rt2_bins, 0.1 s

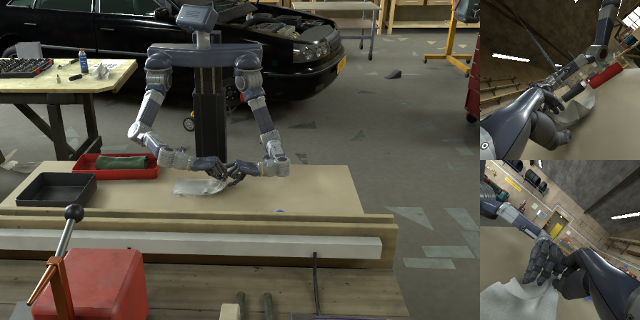R 560 126 885, 0 61 -79, 0 79 61, 0, tips 17 41 123, 25 54 126, 4 48 123, -10 43 56, -22 42 51. L 512 132 854, 16 -75 -64, -13 63 -77, 40, tips 15 -20 124, 24 -74 126, 6 -74 126, -10 -40 66, -22 -39 59. Base. Camera 2213 287 1744, -90 -5 -43, -5 100 -1

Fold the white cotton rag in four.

0 128 128 127 127 127 126 255 128 128 128 128 128 128 128 128 128 128 128 128 128 128 128 127 128 128 128 128 128 149 128 128 128 128 128 128 128 128 128 128 128 128 128 128 128 128 128 128
